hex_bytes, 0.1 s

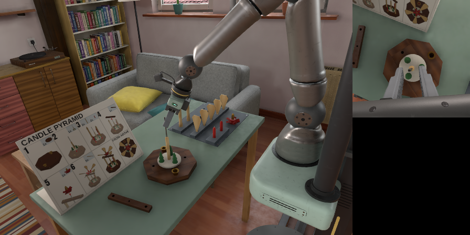R -64 439 774, -41 91 8, 18 0 98, 26. Base. Camera 642, -4 48 88, 100 7 0

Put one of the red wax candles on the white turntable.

8027FF742800800800C4A800800800
